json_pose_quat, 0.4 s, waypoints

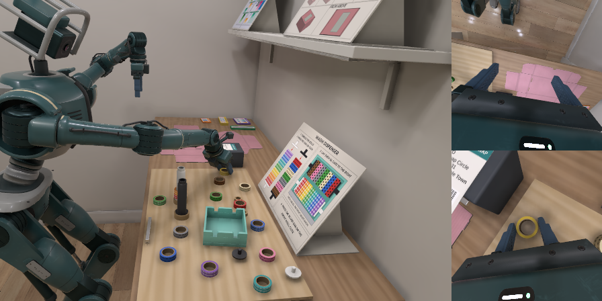R 644 109 28, 41 42 -81, 71 -70 0, 46. L 288 331 293, 0 0 -100, 0 100 0, 110. Base. Camera 414 -1104 581, 17 92 -36, 99 -16 7
{"right": {"position": [0.644, 0.109, 0.028], "rotation": [0.118, -0.878, -0.367, -0.285], "gripper": 0.046}, "left": {"position": [0.288, 0.331, 0.293], "rotation": [0.001, 0.000, 1.000, 0.001], "gripper": 0.110}, "base": [0.000, 0.000, 0.000]}

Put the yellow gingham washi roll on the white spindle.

{"right": {"position": [0.641, 0.105, 0.032], "gripper": 0.033}, "left": {"position": [0.289, 0.331, 0.293], "rotation": [0.000, 0.000, 1.000, 0.000]}}
